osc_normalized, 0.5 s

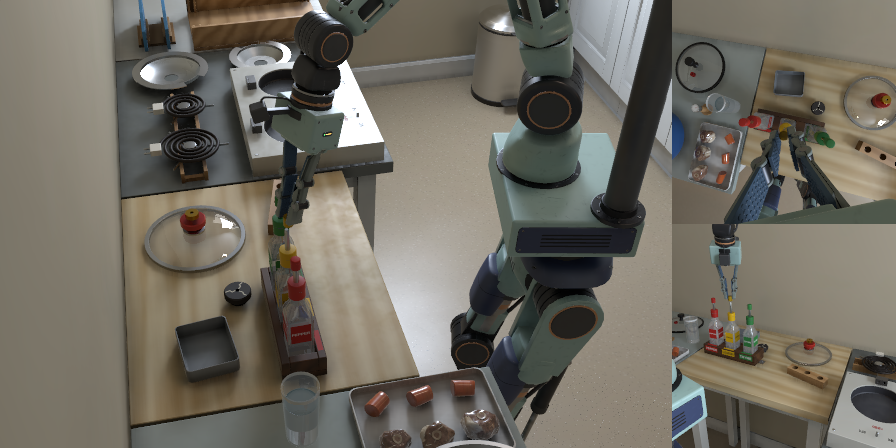R 466 205 1127, 20 18 -96, 64 -77 -1, 15. Base. Camera 378 1264 1972, 1 -77 -64, -100 -1 0

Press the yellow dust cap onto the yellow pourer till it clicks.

[0.034, 0.022, -0.058, 0.000, 0.000, 0.000, 1.00, 0.000, 0.000, 0.000]
